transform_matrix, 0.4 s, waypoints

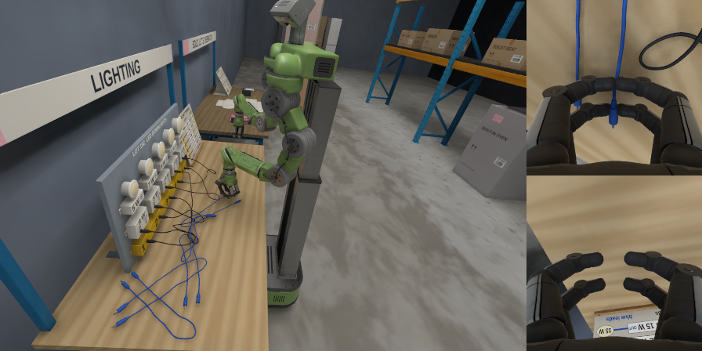R 271 -485 919, 0 0 -100, 18 98 0, 22, tips 18 -19 131, 18 19 131, -18 19 131, -18 -20 131. L 279 44 805, 0 0 -100, 76 -65 0, 0, tips 19 7 130, 18 -5 130, -18 -11 129, -18 11 129. Base. Camera 180 1116 1636, -6 -84 -54, -100 1 10
right matrix: -0.984 0.178 0.002 0.271 0.178 0.984 0.003 -0.485 -0.001 0.003 -1.000 0.919; gripper: 0.022; thumb: 0.018 -0.019 0.131; index: 0.018 0.019 0.131; middle: -0.018 0.019 0.131; ring: -0.018 -0.020 0.131
left matrix: 0.648 0.762 -0.001 0.279 0.762 -0.648 -0.004 0.044 -0.004 0.002 -1.000 0.805; gripper: 0.000; thumb: 0.019 0.007 0.130; index: 0.018 -0.005 0.130; middle: -0.018 -0.011 0.129; ring: -0.018 0.011 0.129
base: 0.000 0.000 0.000

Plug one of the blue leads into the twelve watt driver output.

right matrix: -0.984 0.178 0.002 0.271 0.178 0.984 0.003 -0.485 -0.002 0.003 -1.000 0.919; thumb: 0.018 -0.020 0.131; middle: -0.018 0.020 0.131; ring: -0.018 -0.019 0.131
left matrix: 0.363 0.932 -0.010 0.284 0.931 -0.363 -0.022 0.031 -0.024 -0.001 -1.000 0.879; thumb: 0.018 -0.006 0.120; index: 0.018 0.016 0.114; middle: -0.018 0.009 0.116; ring: -0.018 -0.009 0.116
